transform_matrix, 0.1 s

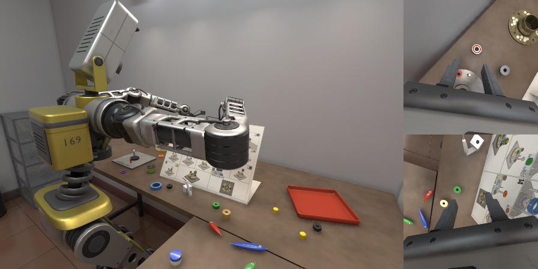R 297 -355 147, -10 15 -98, 83 56 0, 54. L 648 -11 86, 33 -49 -81, -83 -56 0, 44. Base. Camera -273 -723 453, 75 60 -28, 63 -78 1
right matrix: -0.553 0.828 -0.099 0.297 0.815 0.561 0.146 -0.355 0.176 0.000 -0.984 0.147; gripper: 0.054
left matrix: 0.452 -0.830 0.326 0.648 -0.670 -0.557 -0.490 -0.011 0.588 0.003 -0.809 0.086; gripper: 0.044
base: 0.000 0.000 0.000

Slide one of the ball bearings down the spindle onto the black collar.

right matrix: -0.552 0.828 -0.100 0.298 0.816 0.561 0.140 -0.357 0.172 -0.005 -0.985 0.147
left matrix: 0.518 -0.742 0.426 0.662 -0.575 -0.671 -0.469 -0.049 0.634 -0.002 -0.773 0.076
